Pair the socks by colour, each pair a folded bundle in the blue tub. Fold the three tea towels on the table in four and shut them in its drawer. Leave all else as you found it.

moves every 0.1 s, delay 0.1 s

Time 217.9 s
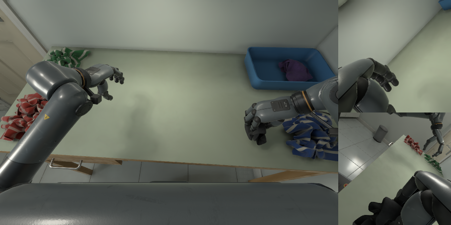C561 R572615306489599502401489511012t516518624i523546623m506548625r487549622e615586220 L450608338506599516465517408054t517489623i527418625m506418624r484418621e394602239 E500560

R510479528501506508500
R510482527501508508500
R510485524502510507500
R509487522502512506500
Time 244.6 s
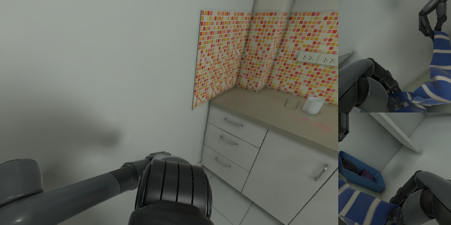C532 R389597274460591487414458473000t514541623i524551625m506556623r487550621e491608336 L381597210473591532559542431000t518459622i525441623m506444626r487448621e464610126 E417532

hold
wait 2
E507502
E527509
E556519
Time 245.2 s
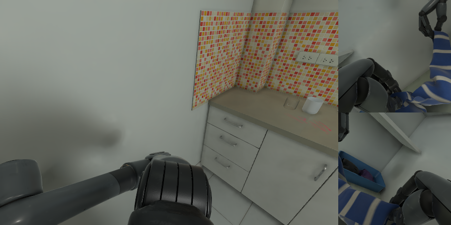C532 R391596278459591488413458475000t514541623i524551625m506556623r487550621e495607336 L380596213474591533557542429000t518459622i525441623m506444626r487448621e461610127 E419532

E588531
E616540
E638548
E652553
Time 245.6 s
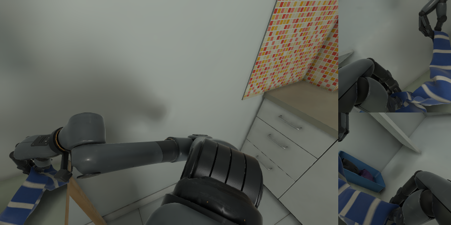C541 R423593321458591507411458515000t514541623i524551625m506556623r487550621e542604329 L386593267490591541521542412000t518459622i525441623m506444626r487448621e422606155 E444541

E657554
E652552
E638547
E615540
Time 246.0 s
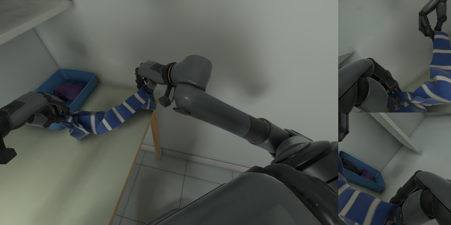C554 R497588351471591531439458567000t514541623i524551625m506556623r487550621e595599284 L434588332518591538462542418000t518459622i525441623m506444626r487448621e393601221 E482554

E585530
E552518
hold
hold
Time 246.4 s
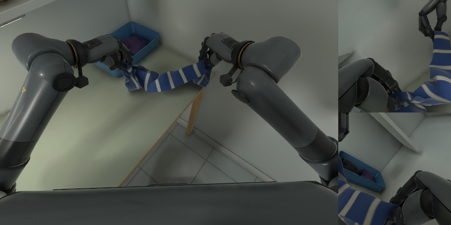C560 R532587348482591538462458582000t514541623i524551625m506556623r487550621e606597255 L467586348528591531440542433000t518459622i525441623m506444626r487448621e394600254 E499560

hold
hold
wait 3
B499500507
B498500520
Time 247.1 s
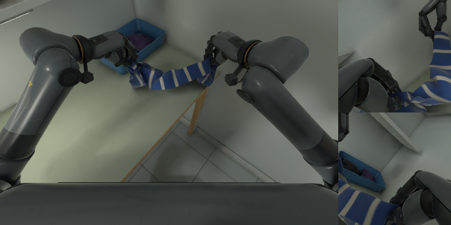C561 R533586348482591539463458582000t514541623i524551625m506556623r487550621e606597254 L468586348529591531439542433000t518459622i525441623m506444626r487448621e395600255 E500560

L499500499 B497500538
R498500500 B495500553
R497500500 L497500499 B494500563
B494500569
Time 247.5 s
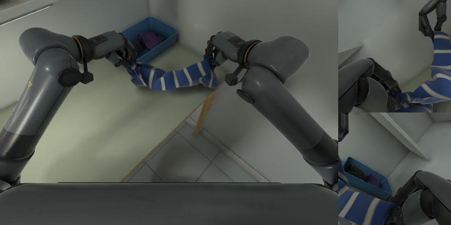C561 R533587348482591539463458582000t514542623i524551625m506556623r487550621e605597256 L468586348529591531439542433000t518459622i525441623m506444626r487448621e394599252 E500560

B493500571
L500500500500499500500 B493500570
Lr500501500 B494500565
B495500557
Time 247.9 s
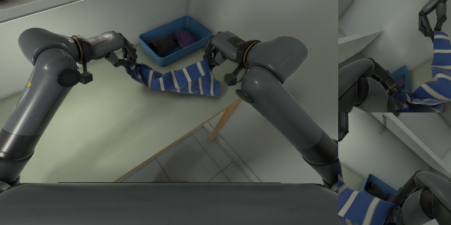C561 R533587348482591539463458582000t513542623i524551625m506557623r487550621e606597257 L467586348529591531439542433000t517459622i525441623m506444626r487448621e394600252 E500560

L501500500 B496500544
R501500500 L502499500 B497500529
R502500500 B498500514
R503500500 L502500501500501500500 B499500509
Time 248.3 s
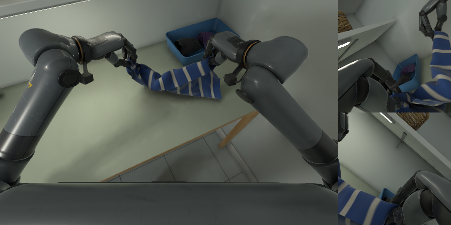C561 R533586348483591539463458582000t513542623i524551625m506557623r487550621e607597254 L468586348529591531439542433000t517459622i525441623m506444626r487449621e395600255 E500560

L502500501 B500500517
R499500500 L500500500 B500500534
B500500551
L497500499500499500500 B500500562
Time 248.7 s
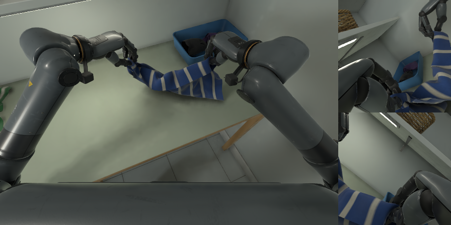C561 R533587348482591539463457582000t513542623i524551625m506557623r487550621e605597256 L468586348529591531439542433000t517459622i525441623m506444626r487449621e393600253 E500560

L497500499 B500500568
B500500570
R500500500 Lt503477490 B500500569
B500500564
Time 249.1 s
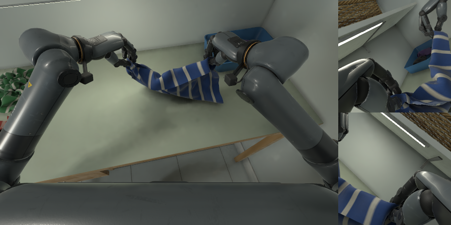C561 R533587348482591539463458582000t513542623i524551625m506557623r487550621e606597254 L467586348528591531439542433000t517459622i525441623m506444626r487449621e394600255 E500560

B500500556
Lt503477489m500513494 B500500543
L501499500i499513495 B500500528
R502500499 L502499500 B499500511
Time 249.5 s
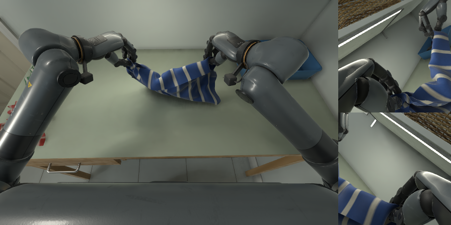C561 R533587348483591539463458582000t513542622i524550625m506557623r487550621e606597255 L467586348529591531439542433000t517459622i525441623m506444626r487449621e395600254 E500560

R503500499 L503500501 B492500501
L502500500 B477500498
B462500499
B454500500
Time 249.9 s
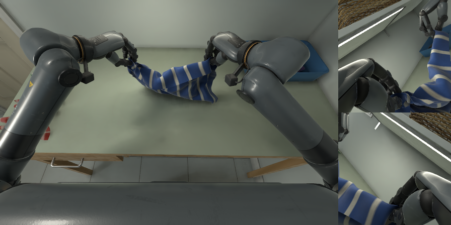C561 R533587347482591538463458583000t513542622i524550625m506557623r487550621e606597249 L468587348528591531439542432000t517459622i525441623m506444626r487449621e394599251 E500560

B454500501
B462500501
B477500501
hold
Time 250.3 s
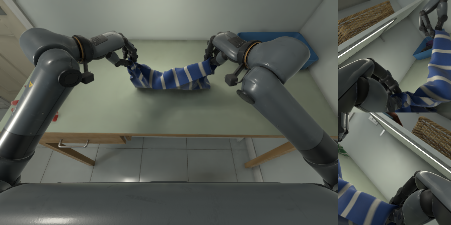C560 R533586348482590539463457582000t513542622i524550625m506557623r487550621e607597255 L468586349528590532439543433000t517459622i525441623m506444626r487449621e395600256 E500560

hold
hold
R500499500 L500500499500501500500
L500498497
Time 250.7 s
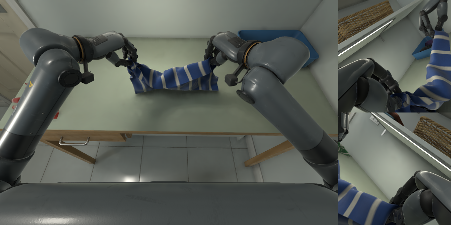C561 R533587347482591538463458583000t513542622i524550625m506557623r487550621e607597253 L468587348529591531439542433000t517459622i525441623m506444626r487449621e395599255 E500560

L500499499
hold
hold
hold
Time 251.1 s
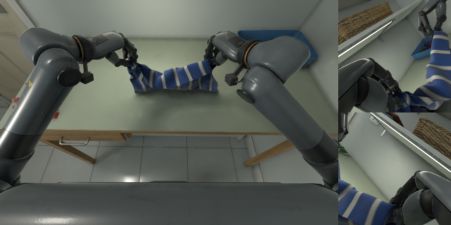C561 R533586348482591539463458582000t513542622i524550625m506557623r487550621e607597254 L468586348529591531439542433000t517459622i525441623m506444626r487449621e395599255 E500560

hold
hold
hold
hold
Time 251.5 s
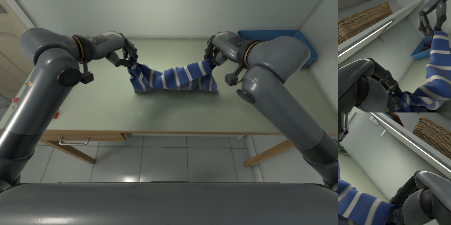C561 R533586348482591539463458582000t513542622i524550625m506557623r487550621e607597254 L468586348529591531439542433000t517459622i525441623m506444626r487449621e395599255 E500560

hold
R501499503501500500500 L500500503501499499500
R502499507502500501500 L499499507502498499500
R505499515504501502500 L498499514503496498500
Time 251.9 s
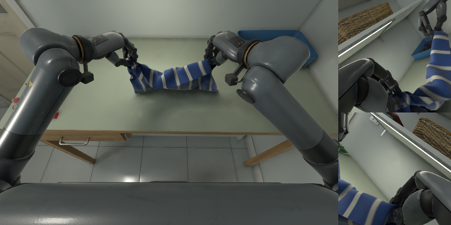C561 R534586349482590540463457582000t513542622i524550625m506557623r487550621e606597254 L468586349529590532440543433000t517459622i525441623m506444626r487449621e395600256 E500560

R507499521506501503500 L498498520505495496500
R507498523506501503500 L498498523506494496500
R507498523506501503500 L497498524506494496500
R507498523507501503500 L497498523506494496500
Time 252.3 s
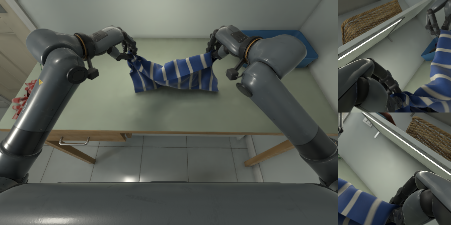C561 R536586358479586547466449579000t513542622i524550625m506557623r487550621e604599255 L467585358531586541447551432000t517459622i525441623m506444626r487449621e399603258 E500560

R507498523507501503500 L497499523506494496500
R508497523507501503500 L497499523506494496500
R508498523507501503500 L498498523506494496500
R507498523507501503500 L498498523506494496500
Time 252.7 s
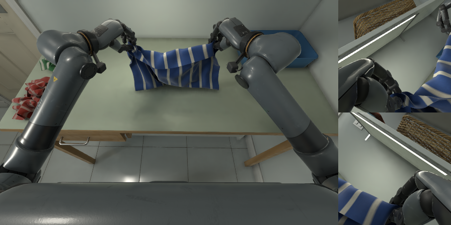C561 R540585368477580555469440574000t513542622i524550625m506557623r487550621e602601257 L465585369532580550456560432000t517459622i525441624m506444627r487449621e405606261 E500560

R507498522506501502500 L498499521506494497500
R505498517505501502500 L498499516505495498500
R503499510 L499499510503497498500
R502500504 L499499504
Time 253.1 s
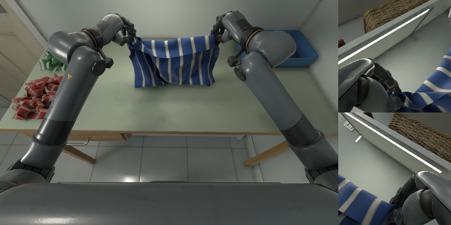C561 R542584377475575561472434569000t513542622i524550625m506557623r487550621e600602260 L465584377531575558464566434000t517459622i525441624m506444627r487449621e410608263 E500560

R501500501501500500500
hold
hold
hold
